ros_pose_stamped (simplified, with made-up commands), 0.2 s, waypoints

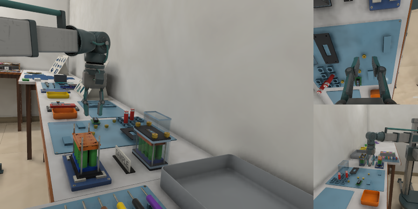R 421 -564 903, 0 0 -100, 5 100 0, 32. Base. Camera -307 -379 1086, 84 -50 -19, -50 -86 9
pose: {position: {x: 0.4213, y: -0.5637, z: 0.9030}, orientation: {x: -0.027, y: -1.000, z: -0.001, w: 0.001}}
gripper: {position: 0.0319}
base: {forward: 0.0000, left: 0.0000, turn_left: 0.000}

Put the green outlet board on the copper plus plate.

pose: {position: {x: 0.5266, y: -0.5977, z: 0.8731}, orientation: {x: -0.009, y: -1.000, z: -0.001, w: 0.000}}
base: {forward: -0.0006, left: 0.0000, turn_left: 0.000}
